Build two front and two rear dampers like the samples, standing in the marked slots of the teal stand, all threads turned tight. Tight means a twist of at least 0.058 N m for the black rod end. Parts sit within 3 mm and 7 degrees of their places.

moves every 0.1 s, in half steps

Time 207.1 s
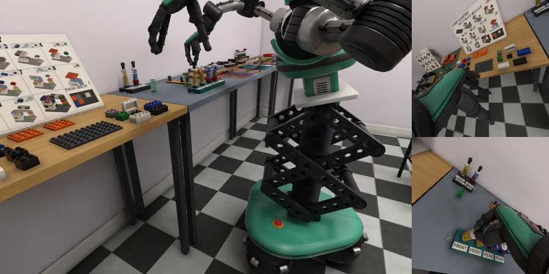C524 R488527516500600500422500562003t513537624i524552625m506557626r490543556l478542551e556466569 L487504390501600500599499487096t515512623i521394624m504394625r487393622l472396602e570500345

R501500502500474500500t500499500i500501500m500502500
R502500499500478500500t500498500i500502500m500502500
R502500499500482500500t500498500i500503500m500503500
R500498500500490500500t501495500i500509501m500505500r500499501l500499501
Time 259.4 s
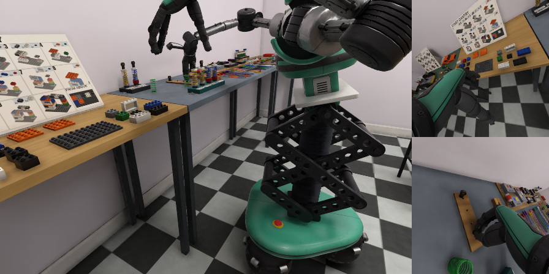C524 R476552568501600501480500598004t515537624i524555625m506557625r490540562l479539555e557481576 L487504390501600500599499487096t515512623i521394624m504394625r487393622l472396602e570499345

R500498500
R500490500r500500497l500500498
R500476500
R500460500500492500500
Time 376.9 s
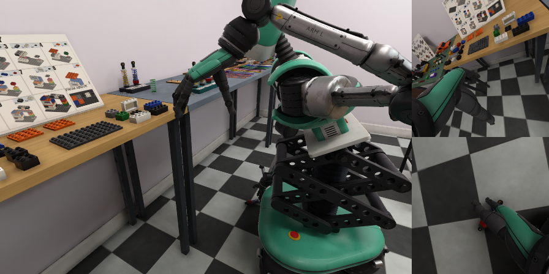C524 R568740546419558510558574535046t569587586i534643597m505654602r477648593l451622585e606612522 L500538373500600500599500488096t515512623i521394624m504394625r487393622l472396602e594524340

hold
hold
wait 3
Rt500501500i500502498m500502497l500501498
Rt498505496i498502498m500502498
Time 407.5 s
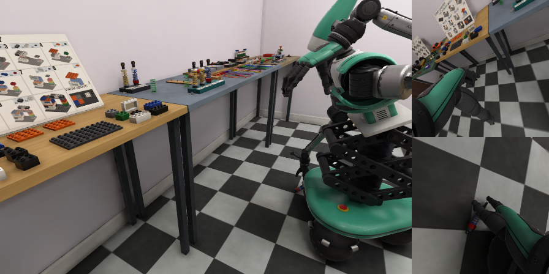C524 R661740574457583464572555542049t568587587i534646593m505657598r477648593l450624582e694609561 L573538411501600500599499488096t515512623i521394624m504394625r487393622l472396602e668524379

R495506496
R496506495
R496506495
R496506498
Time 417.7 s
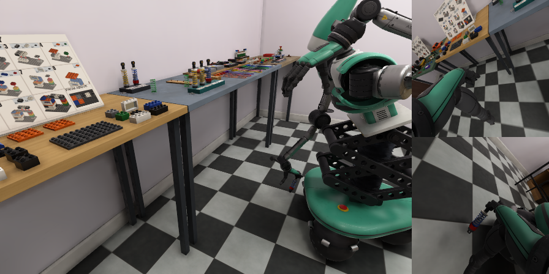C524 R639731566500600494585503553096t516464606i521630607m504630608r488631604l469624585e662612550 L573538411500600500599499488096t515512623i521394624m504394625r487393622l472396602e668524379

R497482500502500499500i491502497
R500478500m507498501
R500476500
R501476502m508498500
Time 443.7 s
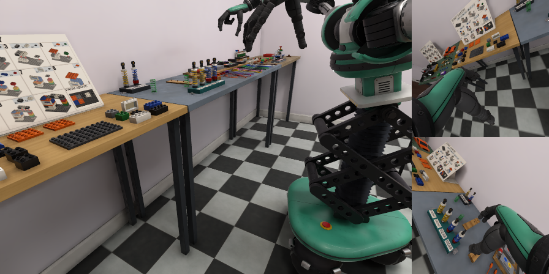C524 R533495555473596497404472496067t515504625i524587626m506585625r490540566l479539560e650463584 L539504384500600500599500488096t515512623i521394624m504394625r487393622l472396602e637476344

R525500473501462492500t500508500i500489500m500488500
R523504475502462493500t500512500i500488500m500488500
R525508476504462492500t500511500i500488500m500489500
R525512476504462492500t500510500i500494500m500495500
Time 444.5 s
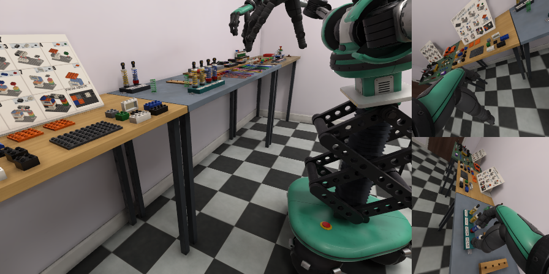C524 R543499544488599490418484445031t515521624i524566625m506566625r490540566l479539560e648469586 L539504384500600500599500488096t515512623i521394624m504394625r487393622l472396602e637476344

R520518477505462494500t500504500r500500501
R520520477505464494500i500501500m500501500r500500501
R520522477506464495500t500509498i499496499m500496498r500500498l500500499
R519522478506464495500t500501500i500501500m500501500r500500499l500500501
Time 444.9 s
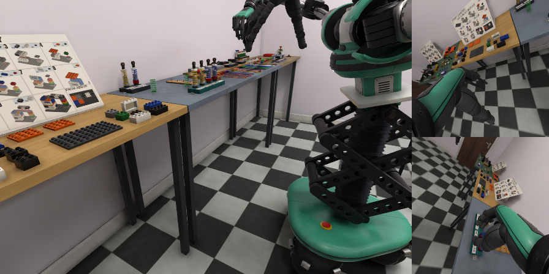C524 R547502540493599492432489427026t515525624i524566625m506566625r490540566l479539559e644469586 L539504384500600500599500488096t515512623i521394624m504394625r487393622l472396602e637476344

R520524480506464495500t500502500i500499500m500499500l500500501
R518526481508462497500t500498501i501503500m500503501r500500501
R517528482508462497500
R512532486508464497500i500502500
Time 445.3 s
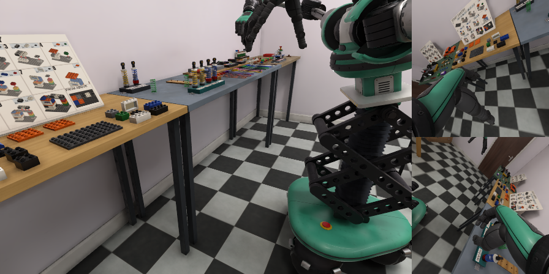C524 R552508535498600496458496409024t515527624i524566625m506566625r490540566l478539560e639470585 L539504384500600499599500488096t515512623i521394624m504394625r487393622l472396602e637476344

R509534488508464497500
R505528494506472498500
R502514496504486499500
hold
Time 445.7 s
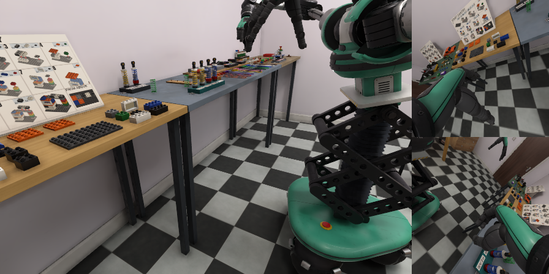C524 R553514534500600500476500403025t515527624i524567625m506567625r490540566l478539560e635470584 L539504384500600499599499488096t515512623i521394624m504394625r487393622l472396602e637476344

R502498499500500500500
hold
B502500500
B506499500
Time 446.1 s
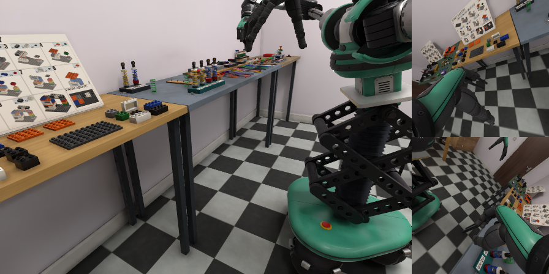C524 R553514534500600500476500403025t515527624i524567625m506567625r490540566l478539560e634470584 L539504384500600500599500488096t515512623i521394624m504394625r487393622l472396602e637476344

R498500501 B513497500
B521495500
B527494500
B532493500
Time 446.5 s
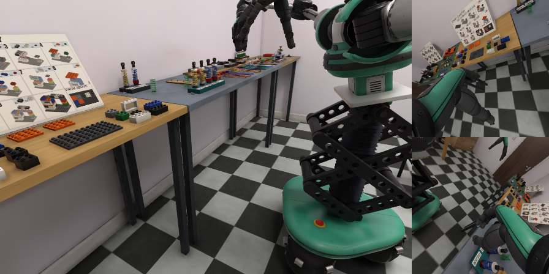C524 R546514538500600500476500403025t515527624i524567625m506567625r490540566l478539560e627470588 L533504388500600500599500488096t515512623i521394624m504394625r487393622l472396602e630476348

B536492501
B539492501
B541492500
B541491500
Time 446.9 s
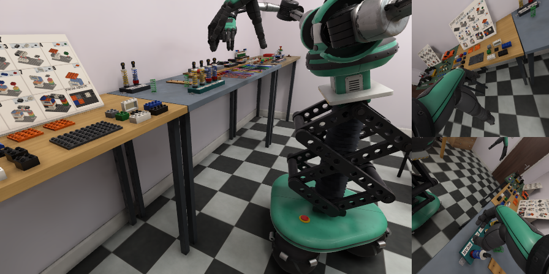C524 R532514546500600500476500403025t515527624i524567625m506567625r490540566l478539560e613470596 L518504396500600500599500488096t515512623i521394624m504394625r487393622l472396602e616476356

B540491500
B537492501
B533493500
B528494500
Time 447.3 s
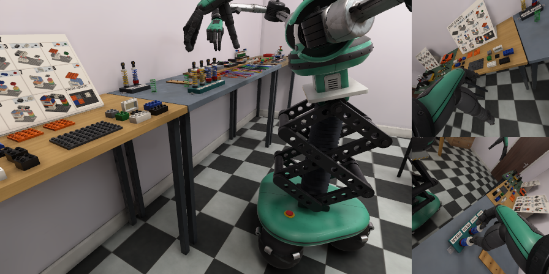C524 R519514553500600500476500403025t515527624i524567625m506567625r490540566l478539560e599470604 L505504404501600499599499489096t515512623i521394624m504394625r487393622l472396602e602476364

B522495500
B516497501
B508498500
hold
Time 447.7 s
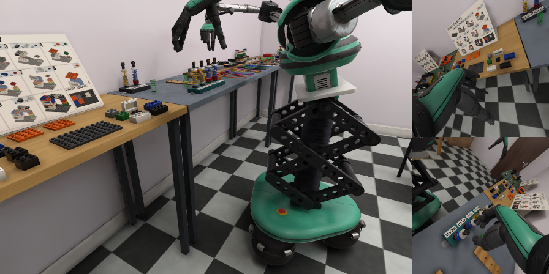C524 R511514558500600500476500403025t515527624i524567625m506567625r490540566l478539560e592470607 L497504408501600499599499489096t515512623i521394624m504394625r487393622l472396602e595476368

hold
hold
hold
hold
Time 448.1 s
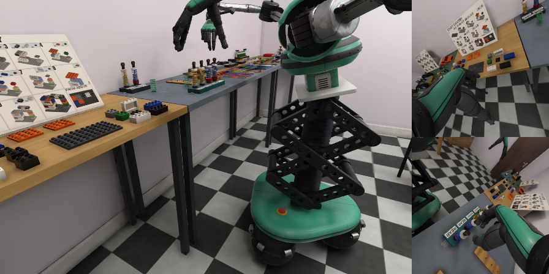C524 R512514557500600500476500403025t515527624i524567625m506567625r490540566l478539560e593470607 L498504408500600500599500489096t515512623i521394624m504394625r487393622l472396602e596476368

hold
hold
hold
R513514500
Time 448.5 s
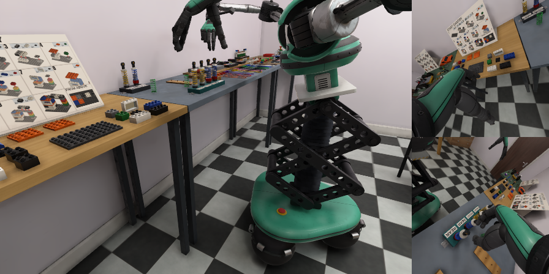C524 R511514557500600500476500403025t515527624i524567625m506567625r490540566l478539560e593470607 L498504408500600500599500489096t515512623i521394624m504394625r487393622l472396602e596476368

R520528500
R516530501
R507526502
R501526502
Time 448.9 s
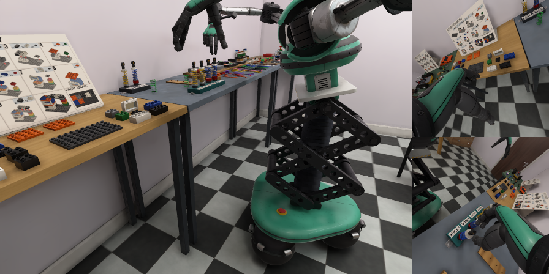C524 R514519558500600500476500403025t515527624i524567625m506567625r490540566l478539560e595472609 L498504408500600500599500489096t515512623i521394624m504394625r487393622l472396602e596476368

R500526500
R500526500
R502524499
R500520500
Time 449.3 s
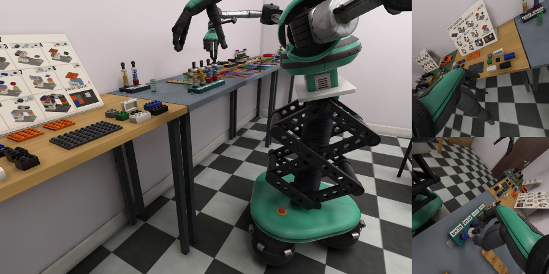C524 R514525558500600500476500403025t515527624i524567625m506567625r490540566l478539560e595474610 L498504408500600500599500489096t515512623i521394624m504394625r487393622l472396602e596476368

R500512500
hold
hold
R500500500
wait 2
R502498499
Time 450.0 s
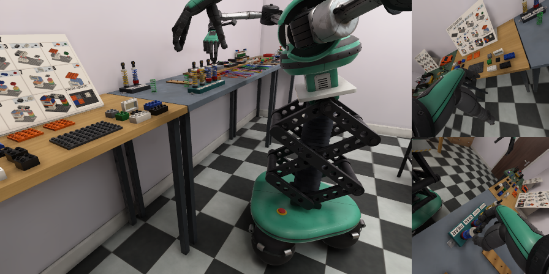C524 R514527558500600500476500403025t515527624i524567625m506567625r490540566l478539560e595474610 L498504408500600500599500489096t515512623i521394624m504394625r487393622l472396602e596476368

R504498499500498500500t500503500i500498500m500498500
R503500500t500505500i500496500m500495500
hold
R500502500t500504500i500496500m500495500
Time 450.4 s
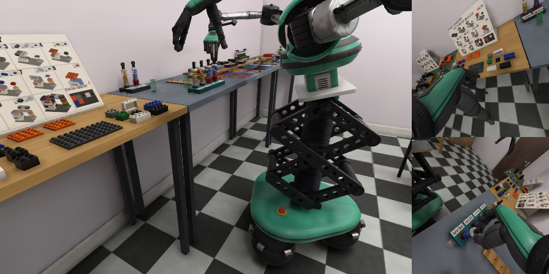C524 R515527558500600500477500403017t515531624i524564625m506563625r490540566l478539560e595475610 L498504408500600500599500489096t515512623i521394624m504394625r487393622l472396602e596476368

Rt500504500i500496500m500495500
Ri500496500m500495500
Rt500504500i500496500m500495500
Rt500504500i500496500m500495500
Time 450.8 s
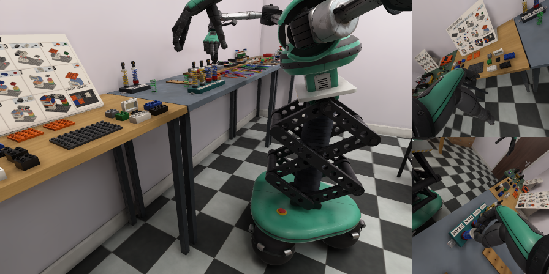C524 R515527557500600500477500403008t516535624i524559625m506557625r490540566l478539560e595475610 L498504408500600500599500489096t515512623i521394624m504394625r487393622l472396602e596476368

Rt499504500i500496500m500495500
R500500500500524500500t499499500i500495500m500500499
R500500500500566500500i500495500m500501499
R500500500500594500500t500503499i500499500m500498499
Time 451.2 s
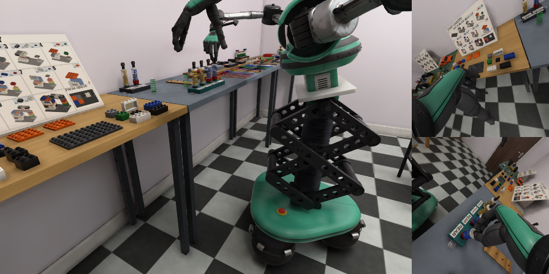C524 R514527558501600501457501410006t515534625i524554626m506557625r490540566l478539560e600474611 L498504408501600500599499489096t515512623i521394624m504394625r487393622l472396602e596476368

R502498499498598501500t501510497i499500499m500494498r500500499l501500499
R500498497498594501500t502516495i499498498m499491497r500500497l501500497
R498498497500592500500t502518494i499494497m499491496
R499498498500592500500t502516495m499491496r500500497l501500497
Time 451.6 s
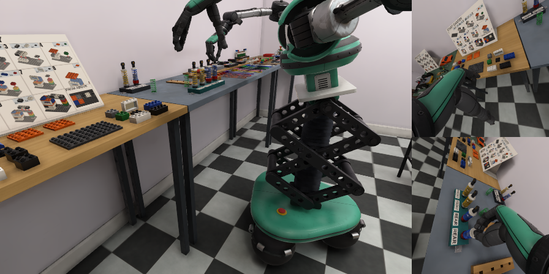C524 R515527557501600500410501457003t515537624i524555625m506555626r490540564l479539557e608469610 L498504408500600499599500489096t515512623i521394624m504394625r487393622l472396602e596476368

R499498498500592500500r500500497l501501497
R500498500501594502500i498493498
R500498500501598502500r500500497l500500498
R498498501500604500500r500500497l500500498e435446447
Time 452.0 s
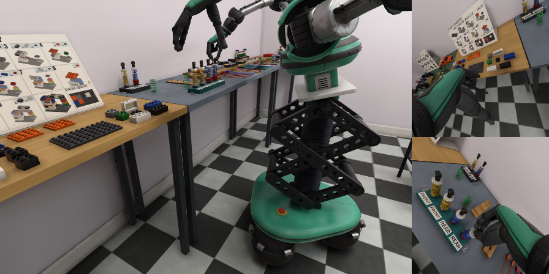C524 R515527557500600500403500523003t515537624i524555625m506556626r490540560l479540555e604454602 L498504408500600499599500489096t515512623i521394624m504394625r487393622l472396602e596476368

R497498500500608500500e411484462
R497500500500610500500e396516476
R498500501500610500500t501507498i499496499m500495498e393534478
R500500500499610498500t500499500i500499500m500501500r500500501l500500501e401526465
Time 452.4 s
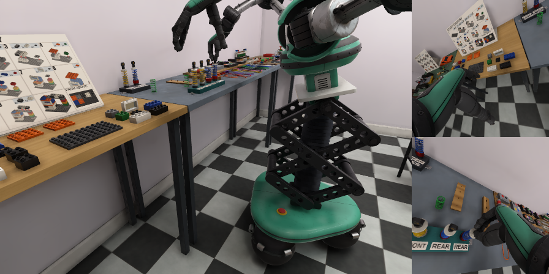C524 R514527558499600500447500585003t515537624i524555626m506555626r490540558l479540553e585455596 L498504408500600499599500489096t515512623i521394624m504394625r487393622l472396602e596476368

R500500497499586498500i500501500
R498498497500544497500t500499500i500502500m500502500e463506478
R498498497500490497500t500499500i500503500m500502500
R499498498499440498500t500498500i500503500m500502500
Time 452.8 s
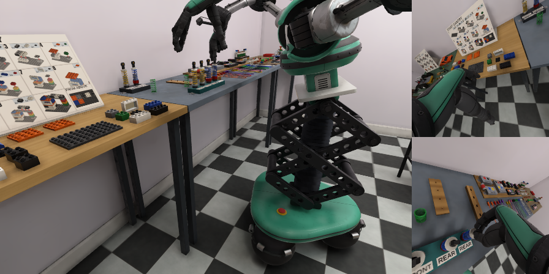C524 R513527557500600500478500598008t515535625i524557626m506558626r490540559l479540554e576457591 L498504408501600500599499488096t515512623i521394624m504394625r487393622l472396602e596476368

R502498499499408498500t500492500i500509500m500508500r500500502l500500502e563522557
R506500498500398500500t500492500i500509500m500508500r500501503l501499503
R506500498500396500500t500494500m500506499r500500504
R503500498500396500500r499501503l501499502
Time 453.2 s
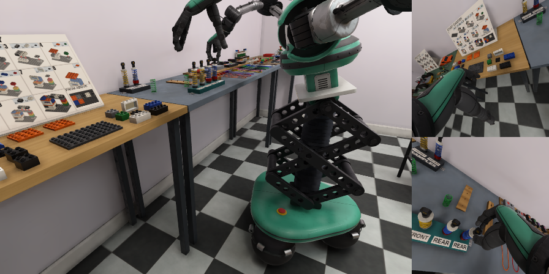C524 R514527557501600500421501561024t515527625i524566626m506566626r491540562l479539556e591463603 L498504408500600500599500489096t515512623i521394624m504394625r487393622l472396602e596476368

R503498498500396500500r499500502l500500502
R504500499500398500500r500500502
R504500502497398500500r500500502
R504500502497400500500l500500501
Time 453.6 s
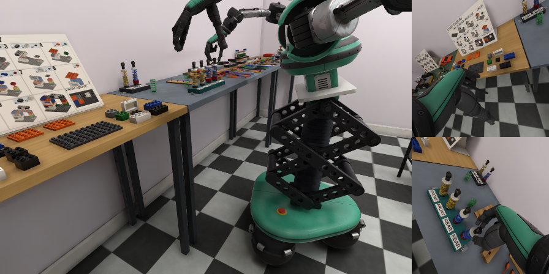C524 R515527556502600501400502491025t515526625i524567626m506567625r490540565l479539558e605474612 L498504408500600500599500489096t515512623i521394624m504394625r487393622l472396602e596476368

R502500503497402500500r500500501l500500501
R501498502498402501500
R501498502497402500500
R501500502499400498500e452512496
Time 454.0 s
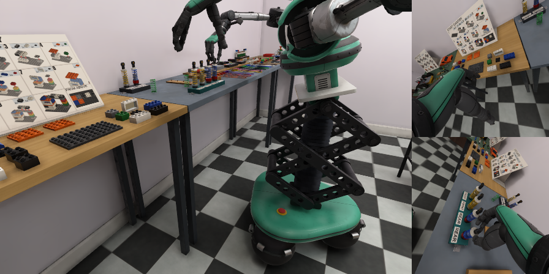C524 R515527557501600501424501435025t515526625i524567626m506567625r490540566l479539559e605478613 L498504408500600500599500489096t515512623i521394624m504394625r487393622l472396602e596476368

R501500504499396498500
R500500503497396500500
R500500503498396501500t500506500i500494500m500496500
R500500503500396500500m500495500
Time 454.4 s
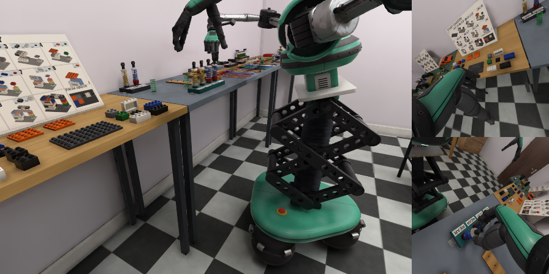C524 R515527558501600500497500400024t515527625i524566626m506566625r490540566l479539559e590479610 L498504408500600499599500489096t515512623i521394624m504394625r487393622l472396602e596476368

R500498503500412500500t500506500i500493500m500495500
R500498500500450500500t500506500i500493500m500495500
Rt500505500i500493500m500495500
R501500502t500505500i500493500m500495500
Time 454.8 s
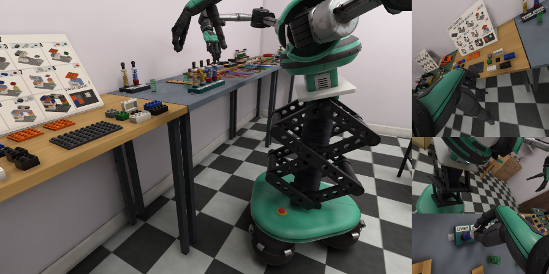C524 R515526558500600500537500407008t515535625i524557626m506559625r490540566l479539559e581478605 L498504408500600500599499489096t515512623i521394624m504394625r487393622l472396602e596476368

Rt500506500i500493499m500495500
Rt500506500m500495500
Rt501506498i499497499m500498499
R500502500t501511495i498497498m499495496r500500497l500501498
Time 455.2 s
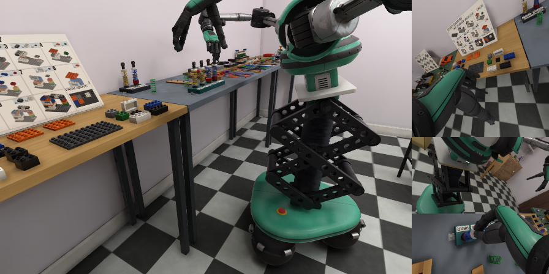C524 R515526558500600500537500407001t515538626i524551626m507557626r490540566l479539559e581478605 L498504408500600500599500489096t515512623i521394624m504394625r487393622l472396602e596476368

Rt502516493i498495497m499492495l501500497
Rt501514494r500500497l501501497
R500500500i499494498r500500497l501501498
Rm500491496r500500497l501501498
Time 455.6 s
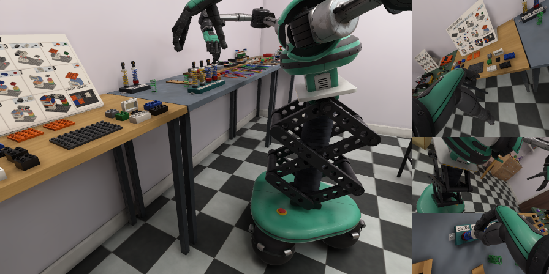C524 R515527558501600500537500407000t516541624i524550624m506557625r490540562l479540556e580478605 L498504408500600500599500489096t515512623i521394624m504394625r487393622l472396602e596476368

R500500500500502500500r500500497l500500498
R500500500500534500500e526508515
R502500499500574500500i499497499r500501497l500500498
R502500499500598500500
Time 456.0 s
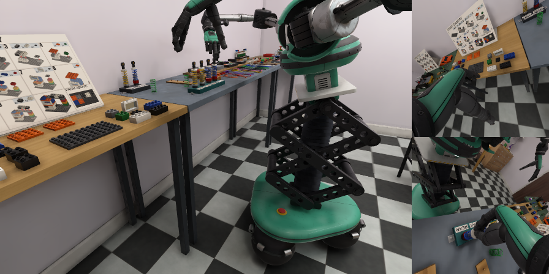C524 R515527558501600500513500401000t516540624i524549625m507557625r490541559l479540554e586479608 L498504408501600500599499488096t515512623i521394624m504394625r487393622l472396602e596476368

R502500499500604500500
R500500497500604500500r499501498l500501498
R499500496500604500500e569502515
R498500497501600502500
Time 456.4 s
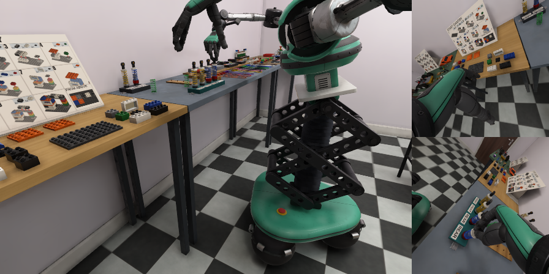C524 R515527557502600501442501419000t516540624i524549625m507557625r490542557l478541552e602479613 L498504408500600500599500489096t515512623i521394624m504394625r487393622l472396602e596476368

R498500497500598503500t500513495r500501499l500501499
R499500498498596501500
R499500498500594500500e500476493
R497500500500596500500
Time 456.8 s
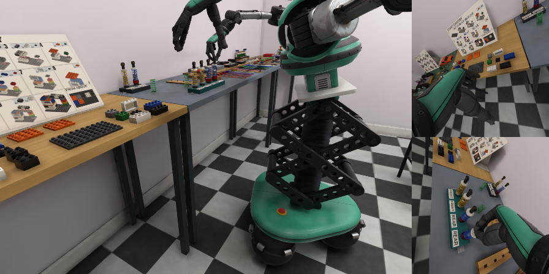C524 R515527556501600500404501474000t514540624i524548624m507558625r490543556l478542551e607475612 L498504408500600500599500489096t515512623i521394624m504394625r487393622l472396602e596477368

R494500499500602500500i499499500m499489495r500501500
R496500501500604500500e437440463
R496502501501606502500
R496502501501606502500
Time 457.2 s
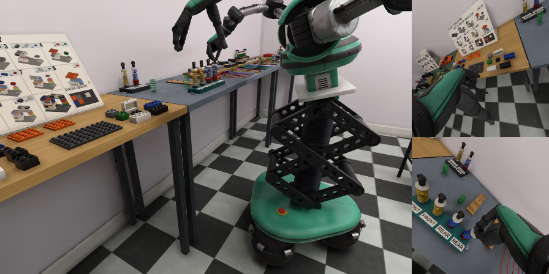C524 R514527557501600500411501545000t513539624i523548625m508558625r490543556l478542551e596464606 L498504408500600499599500489096t515512623i521394624m504394625r487393622l472396602e596476368

R497502502500604500500t504514495i500501500m498490495e415450434
R497502502500586500500e428478452
R500502503500548500500
R501500502
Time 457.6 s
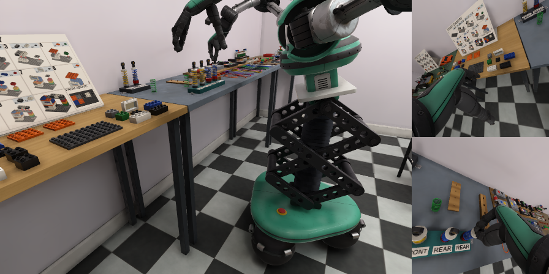C524 R513527557500600501450499586000t511539623i523548624m507560626r490543556l478542551e583457596 L498504408500600500599499489096t515512623i521394624m504394625r487393622l472396602e596476368

R501500502500500500500t507514496i501502501m499487495
hold
Rt508514495m498486494
R500500500t508513495i498495497
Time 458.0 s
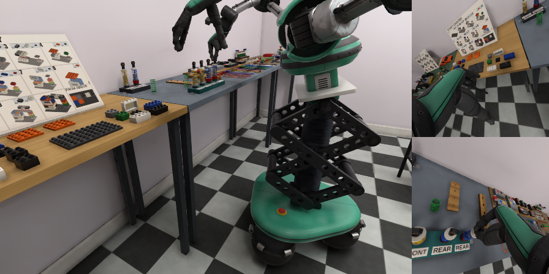C524 R514527557500600501450499586000t512539624i523550625m507560626r490543556l478542551e583457596 L498504408500600500599500489096t515512623i521394624m504394625r487393622l472396602e596476368

hold
Rt507512496i499496498m499488494
R501500502500492500500t503506499i501501501m500495498
R501500502500482500500t499500500i501503502m500501500
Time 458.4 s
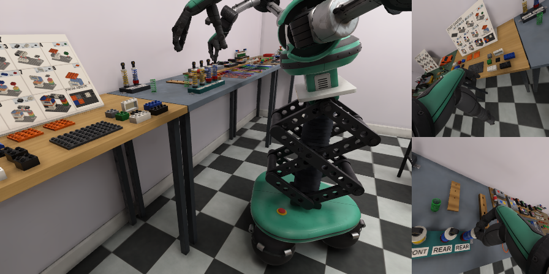C524 R514527557500600501448499585000t512538624i522545623m506559626r490543556l478542551e583457596 L498504408500600500599500489096t515512623i521394624m504394625r487393622l472396602e596476368

R500500500500474500500t500499500i501504502m500502501
R500500500500474500500t500499500i501505501m500503500
R501500502500476500500t500498500i501505501m500503500
R502500499500480500500t500496500i501506500m500504500
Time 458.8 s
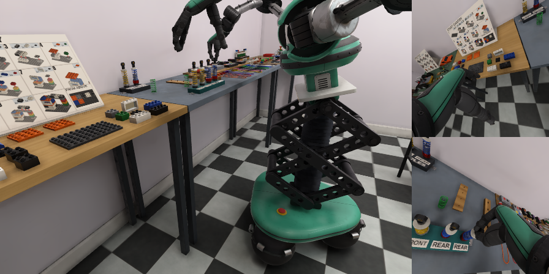C524 R514527557500600501433499574004t512537624i523550625m506562626r490543556l478542551e587459600 L498504408500600500599500489096t515512623i521394624m504394625r487393622l472396602e596476368

R500500500498488501500t501491500i501515501m500508500r500498503l500498504
Rt502490500i500518500m500507499r500499503l500499503
R500498500500498500500t503492500i500513500m500503499r500498506l501498506
Rt502496500i500505500r500499504l501499503
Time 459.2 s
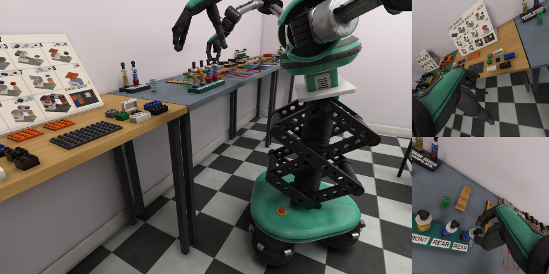C524 R514527557500600500429500570026t514527624i524567625m506569625r490542560l478540554e589460601 L498504408500600500599500489096t515512623i521394624m504394625r487393622l472396602e596476368

Rl500500503
Rm500499500r500500502l500500502
R500496500t501498500i500502500m500501500r500500502
R500484500r500500502
R500466500t500496500i500504500m500504500r500500502l501500501
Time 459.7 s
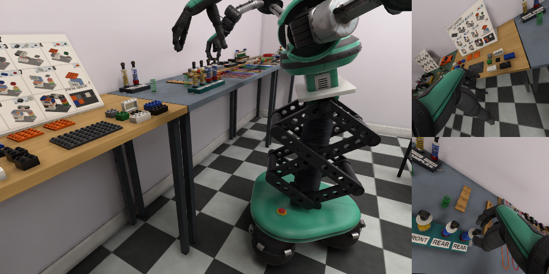C524 R514525557500600501429499570030t515525624i524569625m506569625r490541564l478540558e589459601 L498504408500600500599500489096t515512623i521394624m504394625r487393622l472396602e596476368

R500444500500496500500t500491500i500509500m500509500
R501430502500488500500t500486500i500513500m500514500l500500501e525494506
R501416502499478498500t500483500i500516500m500516500r500499501e531498511
R501414502499472498500t500486500i500513500m500513500e533500510
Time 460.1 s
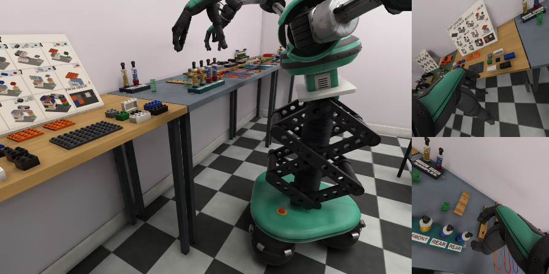C524 R514512557500600500423500564057t515511624i524583625m506583625r490541565l478539559e594458602 L498504408500600500599500489096t515512623i521394624m504394625r487393622l472396602e596476368

R500422500500472500500
R500438500500476500500
R500454500499484498500
R500470500499490498500
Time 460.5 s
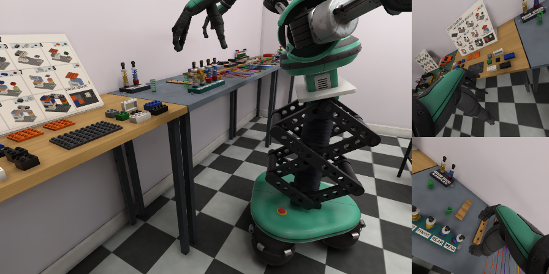C524 R513498557500600500413501550073t515503624i524590625m507590625r490540566l478539559e599457602 L498504408500600500599500489096t515512623i521394624m504394625r487393622l472396602e596477368

R500486500500494500500
hold
hold
hold
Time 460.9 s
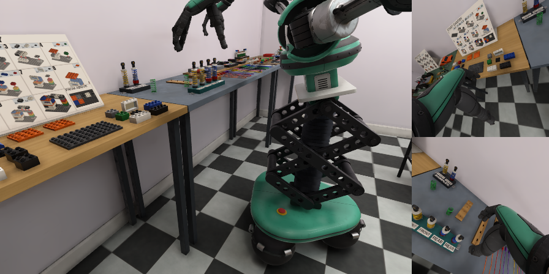C524 R513496557501600500412501548073t515503624i524590625m507590625r490540566l478539559e599457602 L498504408500600500599500489096t515512623i521394624m504394625r487393622l472396602e596477368

hold
hold
hold
hold
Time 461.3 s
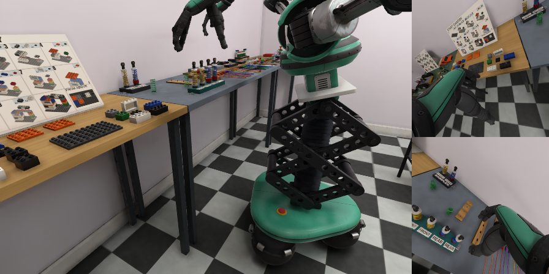C524 R513496557501600500412501548073t515503624i524590625m507590625r490540566l478539559e599457602 L498504408500600500599500489096t515512623i521394624m504394625r487393622l472396602e596477368

hold
